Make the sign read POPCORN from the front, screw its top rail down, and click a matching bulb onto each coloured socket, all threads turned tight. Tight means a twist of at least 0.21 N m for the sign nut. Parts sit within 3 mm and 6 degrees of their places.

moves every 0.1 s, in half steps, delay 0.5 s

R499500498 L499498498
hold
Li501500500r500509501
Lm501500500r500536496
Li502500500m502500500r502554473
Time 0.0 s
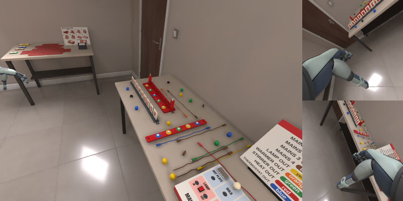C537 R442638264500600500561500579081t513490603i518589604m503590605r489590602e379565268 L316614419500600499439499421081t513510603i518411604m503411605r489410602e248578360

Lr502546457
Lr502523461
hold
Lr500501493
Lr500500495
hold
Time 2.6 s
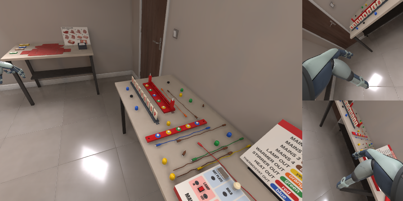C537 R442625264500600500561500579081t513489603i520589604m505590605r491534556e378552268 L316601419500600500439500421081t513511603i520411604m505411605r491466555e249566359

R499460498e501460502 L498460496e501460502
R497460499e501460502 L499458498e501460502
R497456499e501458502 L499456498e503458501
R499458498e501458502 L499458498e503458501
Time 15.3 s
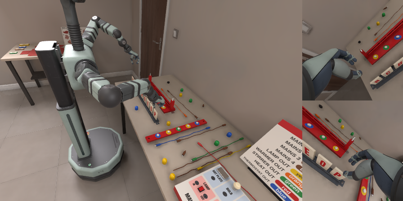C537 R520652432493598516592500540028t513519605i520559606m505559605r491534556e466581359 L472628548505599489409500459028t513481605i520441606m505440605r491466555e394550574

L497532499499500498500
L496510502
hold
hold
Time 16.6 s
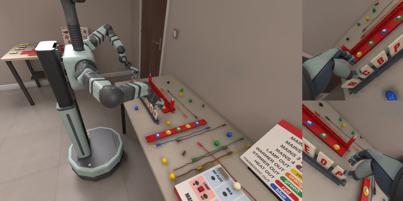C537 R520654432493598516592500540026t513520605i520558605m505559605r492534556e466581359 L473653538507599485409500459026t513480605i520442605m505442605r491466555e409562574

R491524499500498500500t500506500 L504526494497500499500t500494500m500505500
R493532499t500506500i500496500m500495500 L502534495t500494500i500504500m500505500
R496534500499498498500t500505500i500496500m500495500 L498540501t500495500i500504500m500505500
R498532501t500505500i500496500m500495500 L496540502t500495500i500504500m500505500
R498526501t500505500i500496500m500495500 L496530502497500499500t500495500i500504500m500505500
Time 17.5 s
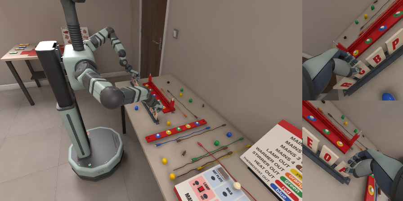C537 R518663432493599515591500541009t513529605i520552605m505550605r492534556e467583360 L474663537507598484409500459009t513471605i520448605m505450605r491466555e413569574

R498502501t500507498i500499500m500497499r500500499 Lt500493498i500503499m500503498
Rt501513496i499497498m500494498r500500498 Lt501487496i499504498m500507498r500500499
R497496499t501519494i499495497m500492497 L497498499t501482494i499506497m499508497r500500498
R497476499i498493497m499491496r500500497 L497490499t502480493i498507497m499509496
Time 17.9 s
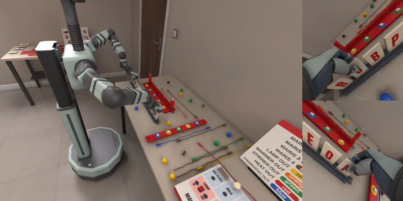C537 R518665432493599516591500541003t513532606i520548605m505547606r492534556e468583360 L474666537508598483409500459003t513468606i520452606m505453606r491466555e414571575

R502456504 L498478501t502481493r500500498
R511446517r500500498 L496472502t502482494r500500498
R522446532r500500498 L496470502i499508497r500500498
R527448560 L502474504
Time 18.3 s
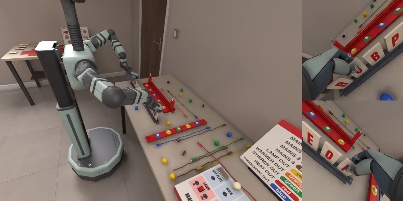C537 R518665432493599515591500541002t513534605i520548605m506547606r492534554e468583360 L474666537508598483409500459002t513467605i520453605m506454606r491466554e414571575

R523452586499500498500r500500498 L509478505r500500498
R513462599 L511486506501500497500
R505472606501500497500t501515494r500500498e552464593 L512490504
R500480608 L518498501t501482493r500499498
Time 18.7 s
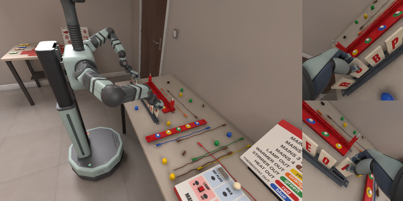C537 R521656435493599516591500541001t513534605i519548605m505547606r492534552e470579362 L474661537508598483409500459001t513467605i520453606m505454606r491466552e412567575

R495488608503500497500 L525502498501500497500e517512495
R493494607r500501498 L532502499
R489498609 L536498502503500497500
R487500609501500497500 L533494501r500499499
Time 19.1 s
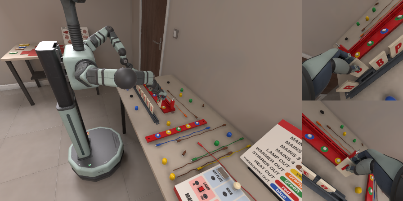C537 R526647455494599515591499541001t513534605i519548605m505547606r492534550e481568380 L476658538509598483409501459001t513467606i521453605m505453606r491466550e412565574

R486504608 L524492501501500497500
R486510606501500497500m500491495r500501499 L513494499
R484514606e501524601
R482518603503500497500
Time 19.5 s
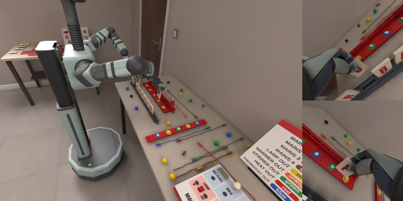C537 R525646478496599516591497541001t513534605i519548605m505547606r492535548e488563403 L484658538510598484409503459001t513467605i521453605m505453606r491465548e416566572

R484524596
R486530575
R490534550
R495522524 L499498498
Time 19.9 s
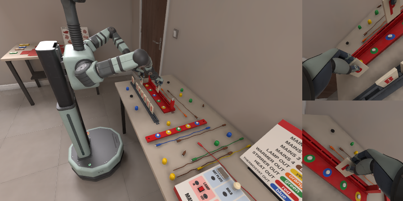C537 R523649502497599516591496541001t513534605i519548605m505547605r492536547e489565426 L487657538511598485409504460001t513467605i521453605m505453606r491464547e418566571

hold
hold
hold
hold
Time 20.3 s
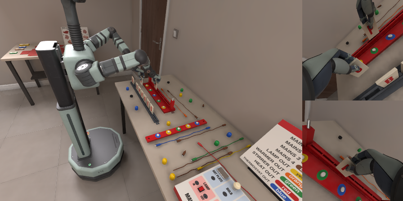C537 R520655519498599517591494541001t513534605i519548605m506547605r492536547e487572443 L487657538511598485409504460001t513467605i521453605m505453606r491464547e418566571

hold
R500498496
L498500496
hold
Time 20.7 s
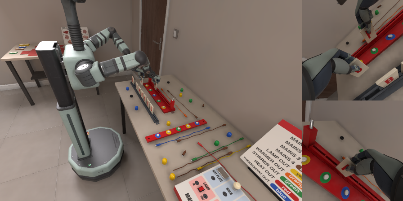C537 R520656520499599517591494541001t513534605i519548605m506547605r492536547e487573444 L487657538511598485409504460001t513467605i521453605m505453606r491464547e418566571

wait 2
R511498500499492503500
R521498504497484503500
R521502504499488503500
R512506504
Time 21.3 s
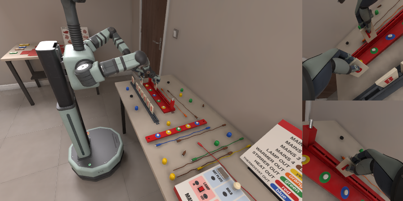C537 R520656520499599517591494541001t513534605i519548605m506547605r492536547e487573443 L487657538511598485409504459001t513467605i521453605m505453606r491464547e418566571

R504510500
R499514498
R499518498
R499518498 Lt502482493i497509497
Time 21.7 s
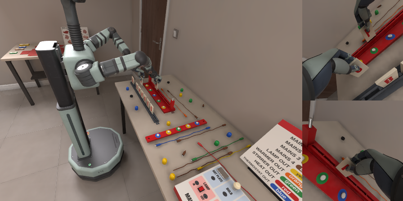C537 R524656520496599516588496548001t513534605i519548605m506547605r492536547e487574443 L487657538511598485409504460001t513467605i521453605m505453606r491464547e418566571

R499514498
R499508498
hold
R497500497
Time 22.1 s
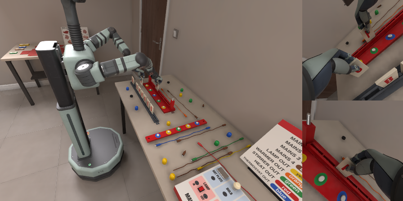C537 R524660521495599516588496548001t513534605i519548605m506547605r492536547e488576444 L487657538511598485409504460001t513467605i521453605m505453606r491464547e418566571

hold
hold
R499498498t500511496i500495498m499493496
Rt500504499i500498499m500497499
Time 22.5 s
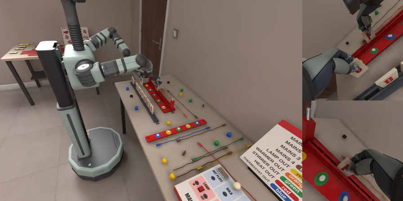C537 R525662521495599516588496548001t513534605i519548605m506547605r492536547e488577444 L487657538511598485409504460001t513467605i519453606m505454606r491464547e418566571

Rt500499500i500501500m500501500
Lm500508497
Ri499501500m500501500
Rt500499500i500501500m500501500
Rt500497500i500503500m500503500
R499494498t500491499i500506500m500507499r500499503
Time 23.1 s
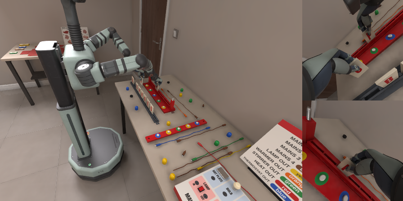C537 R524662521495599516588496548003t513533605i520549605m506547605r492536547e488577444 L487657538511598485409504460001t513467605i519453606m505454606r491464547e418566571

R499478498t500490499i500509500m500509500r500498505
R498462496t500490499i500509500m500508500r500498506
R498448494t500494500i500505500r500499505
R497446488i500501500r500500504
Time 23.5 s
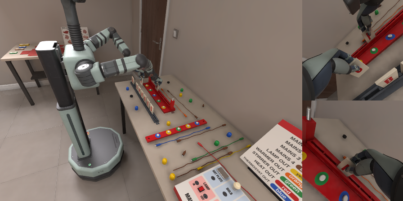C537 R524662521495599516588496548006t513531605i519550605m506549606r492536547e488577444 L487657538511598485409504460001t513467605i519453606m506453606r491464547e418566571

R495458472497500499500r500500503
R494478450e509482459 L501496497
R497494430496502500500e514490444 L509482490
R497504415496502500500 L521468478
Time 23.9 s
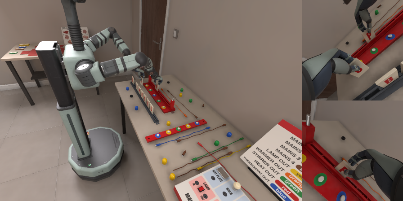C537 R525655520496599516588496548026t513521604i519560605m506558605r492534552e487573443 L487657538511598485409504460001t513467605i519453606m506453606r491464547e418566571

R494510409495502498500 L543464463
R493512410495502498500 L563468448
R494512409496504500500 L574476439
R494512409494504500500 L577484435501500497500
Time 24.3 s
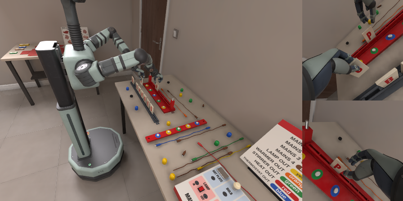C537 R524650511496599514588497547027t513519605i519559605m506559605r492534555e489567434 L488656537511598484409504460001t513467605i519453606m506453606r491464547e418566570

R493510410493502499500 L579492434
R493508410495502498500 L577498435e559528428
R493506412495502498500 L575508436e555540429
R492502414495502498500 L571516442t501482493i499508497m498509496
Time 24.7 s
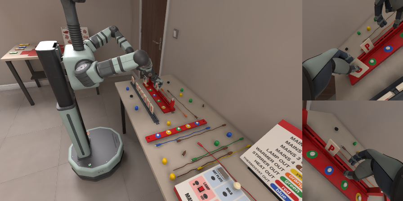C537 R523652492497599511589497546027t513519605i519559605m506559605r492534555e490565419 L501650527511598485409504460001t513467605i519453606m506453606r491464547e428562559

R493502425496502500500e486506436 L553526456
R494500440496502500500e488510444 L532530473501498497500
R494498466 L515520489
hold
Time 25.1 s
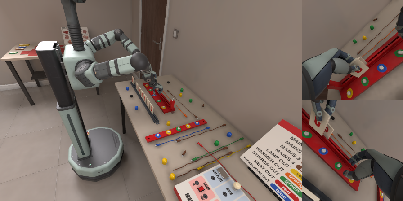C537 R521654472499600507590498544027t513519605i519559605m506559605r492534555e488564403 L518650513512598485409505460001t513467605i519453606m506453606r491464547e440567544

hold
L496498502
hold
hold
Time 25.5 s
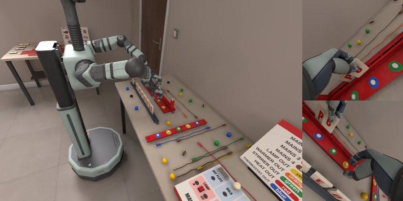C537 R520655459499600504590499543027t513519605i519559605m506559605r492534555e486565391 L527655506512598486409506459001t513467605i520453606m505454606r491464547e446574534

hold
hold
R497498503
hold
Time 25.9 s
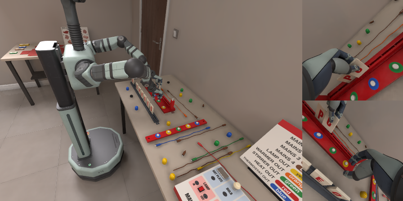C537 R520655459499600504590499543027t513519605i519559605m506559605r492534555e486565391 L527656506513598486409506459001t513467605i520453606m505454606r491464547e446574534

hold
hold
L509502507499506507500
L522504510496512512500
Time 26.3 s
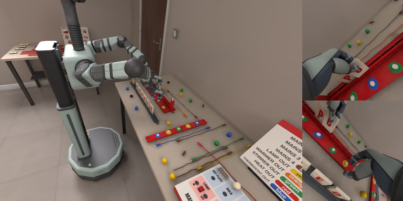C537 R520655459499600504590499543027t513519605i519559605m506559605r492534555e486565392 L527656506513598486409506459001t513467605i520453606m505454606r491464547e446574534

L520506511496510510500
L511506506
L503510503
L498514501501500497500
L496518502
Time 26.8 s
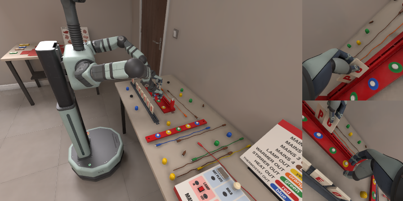C537 R520655459499600504590499543027t513519605i519559605m506559605r492534555e486565392 L528656507509598485408503462001t513467605i520453606m505454606r491464547e447575533

L496520502
L498514501
L498508501
hold
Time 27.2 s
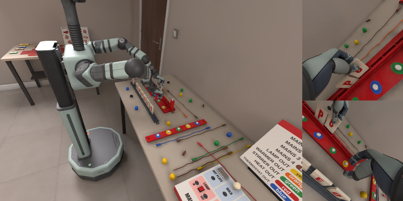C537 R520655459499600504590499543027t513519605i519559605m506559605r492534555e486565392 L531658508505598483406499465001t513467605i520453606m505454606r491464547e448578532

hold
hold
hold
R497490499 Lt500491497i499504498m500504498
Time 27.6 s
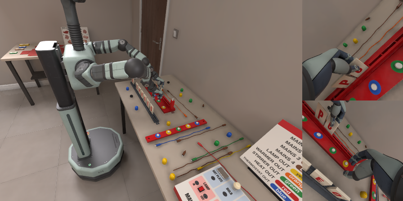C537 R520655459499600504590499543027t513519605i519559605m506559605r492534555e486565392 L531662508506598483406500465001t513467605i520453606m505454606r491464547e448580532

R497482497 L496498502t500499500i500501500m500501500
R493476494 Lt500501500i500499500m500499500
R489472489497502499500 Li500499500
R486472482 Lt500500499i500499500m500499500
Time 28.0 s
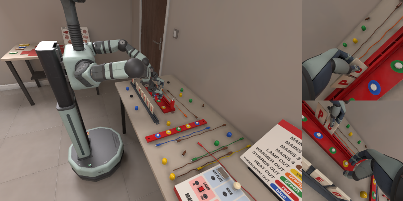C537 R520655459499600504590499543027t513519605i519559605m506559605r492534555e486565392 L531662508506598484406500465001t513467605i520453606m505454606r491464547e448580532

R483476475496502500500 Lt500500499i500498500m500498500
R480486467 Lt500505500i500495500m500495500
R477496466497500499500 L498494501t500509499i500493500m500493499r500501504
R478508468497500499500 L498476501t500510499i500491499m500491499
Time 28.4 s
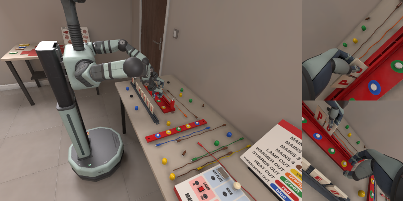C537 R519650458499600504590499543027t513519605i519559605m506559605r492534555e484562390 L531662508506598484406500465005t513469606i520451606m505452607r491464547e448580532

R481516471496502500500 L496454500t500508499i500492499m500492499r500501505
R485522480 L489444500i500496500m500496500r500501504
R489526489 L481446501501500502500i500499500m500498500r500501504
R493526494 L457454501503498503500
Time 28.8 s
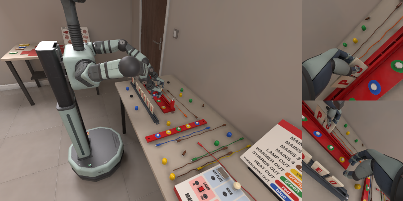C537 R516647451500600502591500542027t513519605i519559605m506559605r492534555e480561383 L531662508506598484406500465012t513472605i520447606m505448606r491464548e448580532

R497520497 L428466500507498501500i500501500
R497510499499502498500 L408478497510496502500
R496502502 L399488497510496504500e477464523
L396498496509496505500
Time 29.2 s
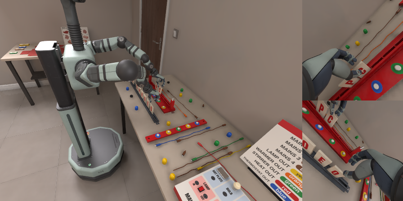C537 R513652446500600500591501541027t513519605i519559605m506559605r492534555e480564381 L529652508506599484406500465027t513480604i520440605m505441606r491466554e446572533

L396506496509496505500
L403518495510498504500
L412528496509498505500
L438536498506498504500
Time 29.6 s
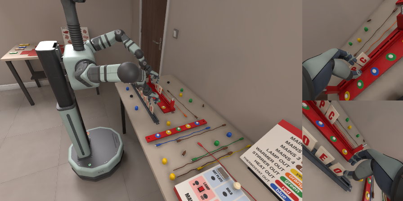C537 R512655446500600499591500541027t513519605i519559605m506559605r492534555e481565381 L512647507504599490407500462027t513480604i520441605m505441606r491466555e441562539

L467536499
L486524502
hold
hold
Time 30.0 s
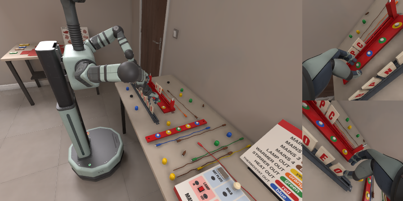C537 R512655446500600499591500541027t513519605i519559605m506559605r492534555e481565381 L491650507501600497408500460027t513480604i520441605m505441606r491466555e439558539

L497498499
hold
hold
hold
